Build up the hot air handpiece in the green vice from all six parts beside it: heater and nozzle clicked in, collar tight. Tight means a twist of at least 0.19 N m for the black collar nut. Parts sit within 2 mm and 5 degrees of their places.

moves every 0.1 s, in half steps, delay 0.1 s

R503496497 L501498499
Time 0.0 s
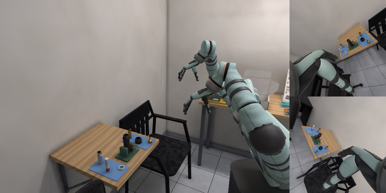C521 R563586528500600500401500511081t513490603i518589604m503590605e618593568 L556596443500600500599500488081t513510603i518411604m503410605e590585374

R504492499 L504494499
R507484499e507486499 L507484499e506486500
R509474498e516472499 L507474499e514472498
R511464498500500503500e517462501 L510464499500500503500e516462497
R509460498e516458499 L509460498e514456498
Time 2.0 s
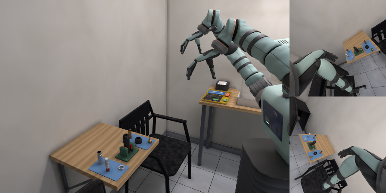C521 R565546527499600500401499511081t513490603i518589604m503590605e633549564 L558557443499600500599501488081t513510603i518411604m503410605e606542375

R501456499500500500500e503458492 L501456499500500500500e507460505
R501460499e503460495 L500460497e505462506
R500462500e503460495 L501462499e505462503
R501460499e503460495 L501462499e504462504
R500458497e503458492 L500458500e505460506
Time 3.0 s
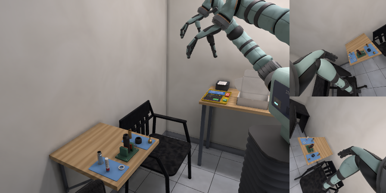C521 R564525528500600500401499511081t513490603i518589604m503590605e636526560 L557535443499600500599501488081t513510603i518411604m503410605e611520377

R501466499e500464497 L501466499500500500500e501464504
R501472499e501468501 L500472497e499468501
R500482497e499478501 L500480500e497478500
R500490497500500500500 L500490500
hold
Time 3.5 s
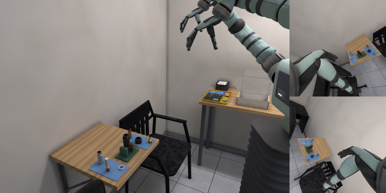C521 R564518528500600500401500511081t513490603i518589604m503590605e637516560 L556529443500600500599500488081t513510603i518411604m503410605e611510377

hold
hold
R504494499
hold
B503500502
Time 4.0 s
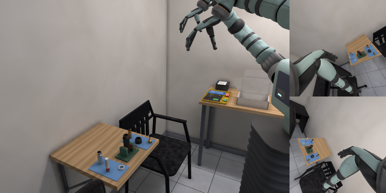C521 R563518528500600500401500511081t513490603i518589604m503590605e637516560 L556529443500600500599500488081t513510603i518411604m503410605e611510378

B510499506
B520499511
L490502501 B529499517
B538499522
B545498527
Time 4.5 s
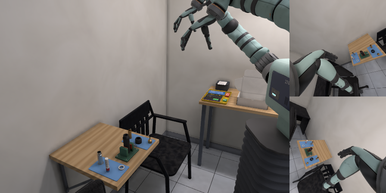C521 R552518524499600500400499507081t513490603i518589604m503590605e625517560 L548528440499600500600501493081t513510603i518411604m503410605e605511377

B551498530
B556498533
B558498534
B559499535
B559499535
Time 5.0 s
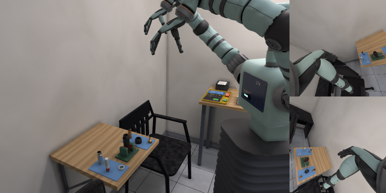C521 R512519512500600500400500495081t513490603i518589604m503590605e584517556 L519529428500600500600500505081t513510603i518411604m503410605e586511372

B556498533
B552498530
B546499527
B539499523
B531498518
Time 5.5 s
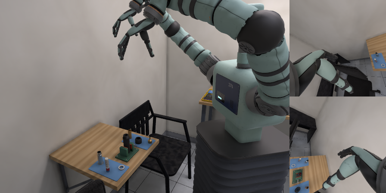C521 R480519496500600500401500484081t513490603i518589604m503590605e543516548 L496529413500600500599500516081t513510603i518411604m503410605e568510365

B522499513
B512500507
hold
hold
hold
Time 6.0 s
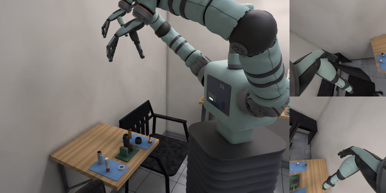C521 R469518489500600500402500480081t513490603i518589604m503590605e529516544 L488529407500600500598500520081t513510603i518411604m503410605e562510361

hold
hold
hold
hold
hold
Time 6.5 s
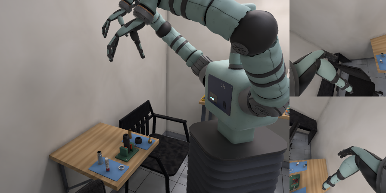C521 R469518490500600500402500480081t513490603i518589604m503590605e529517543 L488529407500600500598500520081t513510603i518411604m503410605e561511362

hold
hold
hold
hold
Ri501500500m501500500
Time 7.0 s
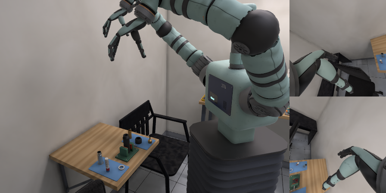C521 R470518490500600500402500480081t513490603i518589604m503590605e529516543 L489529407500600500598500520081t513510603i518411604m503410605e561510362

R501498499i502500500m502500500
hold
hold
hold
hold
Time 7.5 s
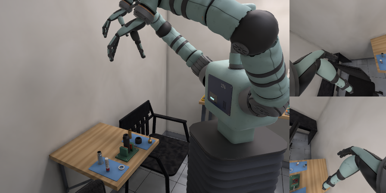C521 R469518490500600500402500480081t513490603i520589604m505590605e529516543 L489529407500600500598500520081t513510603i518411604m503410605e561510362

hold
R499518493t500504501i500492501m500495500
R496544487t500510501i500487501m500489500
R493568480t500511501i500487500m500488500
R490586474t500513500i500489500m500488500 L503498500
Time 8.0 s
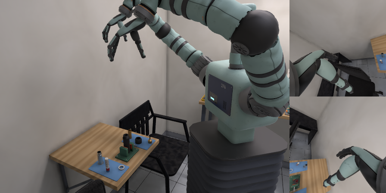C521 R468525487500600500402500480071t513496605i520578605m505582605e528518545 L489529407500600500598500520081t513510603i518411604m503410605e561510362

R489596472t500511500i500495500m500488500
R490598471t500505500i500495500m500495500
R489598470t500505500i500496500m500495500
R489598470t500505500i500498500m500498500
R490598471t501516499i500493500m500493499
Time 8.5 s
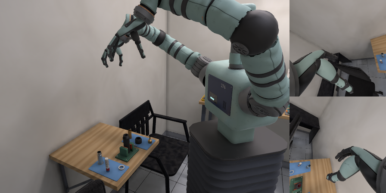C521 R464553480500600500402500480048t513508605i520569605m505570605e523528548 L488529407500600500598500520081t513510603i518411604m503410605e561510362

R489598472t500501500i500499500m500499500
R487598471
R489598470
R490598471
R490598471
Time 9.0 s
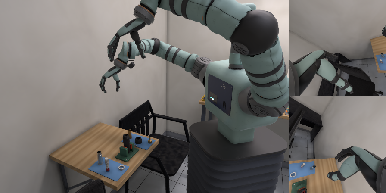C521 R460582471500600500402500480044t513511605i520567605m505568605e515539545 L488529407500600500598500520081t513510603i518411604m503410605e561510362

R489598472
R489598472
R487598471
R487598471
R489598472e481554463
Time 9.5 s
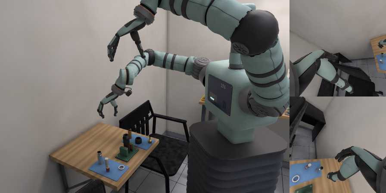C521 R457608464500600500402500480044t513511605i520567605m505568605e508553538 L489529407500600500598500520081t513510603i518411604m503410605e561510362

R489596472
R489596472
R487598471
R486596472
R489592475
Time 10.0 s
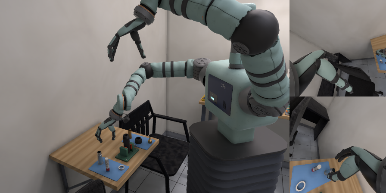C521 R453636456501600500402501480044t513511605i520567605m505568605e504570527 L489529407500600500598500520081t513510603i518411604m503410605e562510362

R491572481
R494546487
R497524494
R500508500
hold
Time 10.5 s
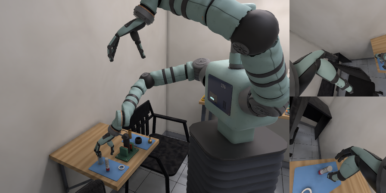C521 R450655451500600500402500480044t513511605i520567605m505568605e504583519 L489529407500600500598500520081t513510603i518411604m503410605e562510362

R501498501
R501500501
hold
hold
hold
hold
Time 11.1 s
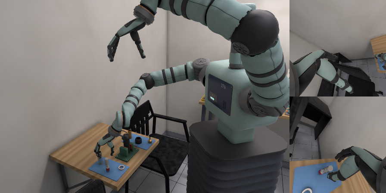C521 R450655451500600500402500480044t513511605i520567605m505568605e504583519 L489529407500600500598500520081t513510603i518411604m503410605e562510362

hold
R503494500
R504494502
Re497492497
R503496500
hold
Rt500502500i500498500m500498500
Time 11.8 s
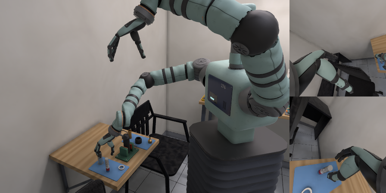C521 R450655451500600500402500480044t513511605i520567605m505568605e504582519 L489529407500600500598500520081t513510603i518411604m503410605e561510362

R503508500t500507500i500492500m500492500
R501520501t500505500i500495500m500494500
R501528501t500505499m500498499
R501534501t500501500i500499500m500498500
R501532501t500504500i500495500m500495500
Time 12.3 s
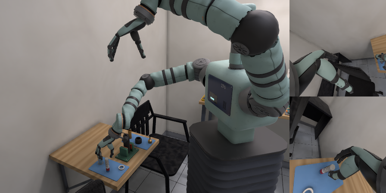C521 R450659451500600500402500480033t513516604i520562605m505562605e504585517 L489529407500600500598500520081t513510603i518411604m503410605e562510362

R504524502m500496500
R504512502t500504500m500496500
R503502500t500503500
Rt500501500m500499500
Rt500502500i500498500m500499500
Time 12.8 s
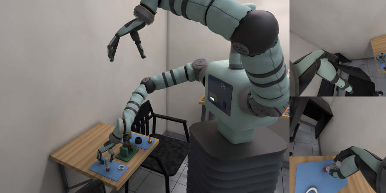C521 R450665451500600500402500480025t513520604i520557605m505557605e505589516 L489529407500600500598500520081t513510603i518411604m503410605e562510362

Rm500498500
Rt500505500i500495500m500495500
Ri500495500m500495500
Rt500505500i500495500m500495500
Rt500501500i500499500m500499500
Rt500505498i500498499m500498499
Rt500510497i499496498m500497498
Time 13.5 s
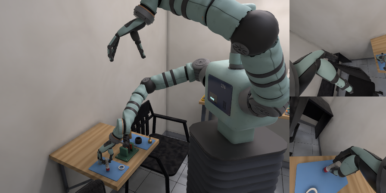C521 R450665451500600500402500480014t513525605i520551606m505551605e505589516 L489529407500600500598500520081t513510603i518411604m503410605e562510362

Rt501512496i499495498m500495497
R503494500m500495498
R503480503i499494498
R505464506t501510497
R517448525
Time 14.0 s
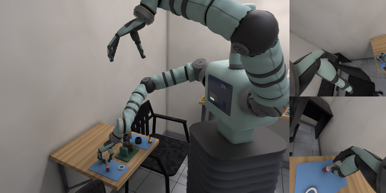C521 R450664452500600500402500480011t513527604i520551605m505551605e505588517 L488529407500600500598500520081t513510603i518411604m503410605e562510362

R529434544
R536428556e503442572
R539424562
R540424563
R540424560
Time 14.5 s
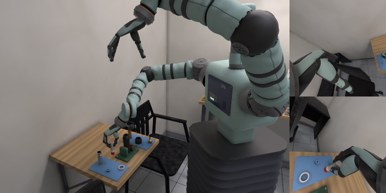C521 R458647463499600500402499480011t513527604i520551605m505551605e506575534 L489529407500600500598500520081t513510603i518411604m503410605e562510362

R539424559
R539426562
R540442563
R539462562
R529496541
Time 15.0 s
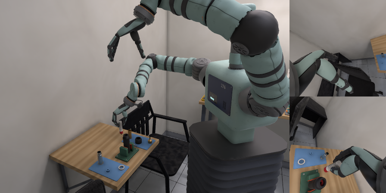C521 R468628480499600500402499480011t513527604i520551605m505551605e515561553 L489529407500600500598500520081t513510603i518411604m503410605e561510362

R513524518
R504524504
R501512499
R501502499
R503500500
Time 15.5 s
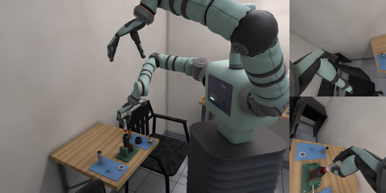C521 R472631486500600500402500480011t513527604i520551605m505551605e518562558 L488529407500600500598500520081t513510603i518411604m503410605e561511362

hold
R504498499
hold
R501498499
hold
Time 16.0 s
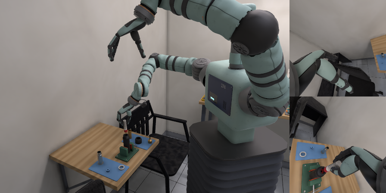C521 R472631486500600500402500480011t513527604i520551605m505551605e518563558 L489529407500600500598500520081t513510603i518411604m503410605e561510362

hold
hold
hold
R504502499500500503500
R504508499500500506500
R503508500500500506500
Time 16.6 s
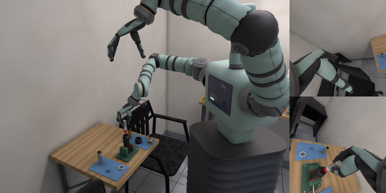C521 R472632486499600500402499480011t513527604i520551605m505551605e518563558 L489529407500600500598500520081t513510603i518411604m503410605e561510362

R503506500
R503506500
R501508499
R503514497e495504494
R504520499
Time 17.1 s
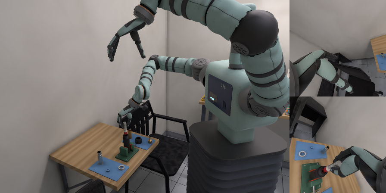C521 R472635486497600500402497480011t513527604i520551605m505551605e518566558 L488529407500600500598500520081t513510603i518411604m503410605e561510362

R503512500
hold
hold
hold
hold
hold
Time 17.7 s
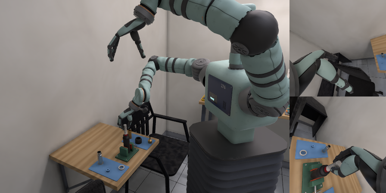C521 R472638486497600500402497480011t513527604i520551605m505551605e517567557 L489529407500600500598500520081t513510603i518411604m503410605e561511362

R501498499
hold
R503496497
hold
hold
R503502500t502515495i499492497m499492496
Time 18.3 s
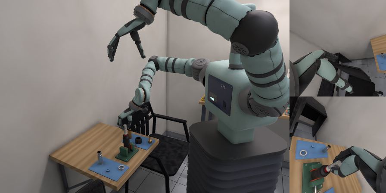C521 R472638486497600500402497480011t513527604i520551605m505551605e517567557 L488529407500600500598500520081t513510603i518411604m503410605e561511362

R503508500t502516494i499491497
R501510499
R501510499
R503508500
R503512500
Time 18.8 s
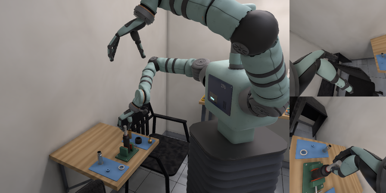C521 R472640486497600500402497480010t513528604i520550605m504550604e517568557 L489529407500600500598500520081t513510603i518411604m503410605e561511362

R503514500500500500500
R501516501
R500514500
hold
hold
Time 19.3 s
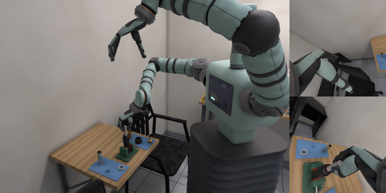C521 R472641486496600500402496480009t513528603i520550604m504550604e517569557 L489529407500600500598500520081t513510603i518411604m503410605e561511362

R500506500
R500500500
R501494499
R501490499
R501490499
R501490499
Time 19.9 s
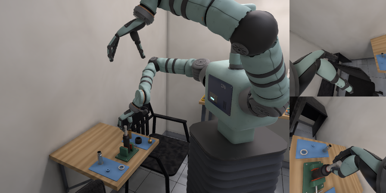C521 R472641486497600500402497480010t513527604i520549605m504550604e517568557 L488529407500600500598500520081t513510603i518411604m503410605e561511362

Rt501517494
hold
hold
R501490499t501513496i499494498m500495498
R501490499499498501500t500504499i500498499m500498499
R501488499t500499500i500501500m500501500
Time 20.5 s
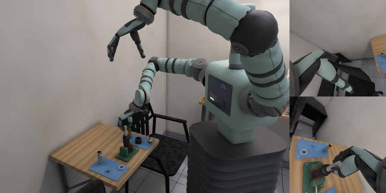C521 R472640486497600499402497480010t513527604i520550605m504550604e517568557 L488529407500600500598500520081t513510603i518411604m503410605e561511362

R501484499t500499500i500502500
R503472503t500499500i500502500m500502500
R504462513501500499500t500499500i500503500m500503500
R503478548t500495500i500507500m500506500
R504502585500500497500t500489500i499513500m500512501
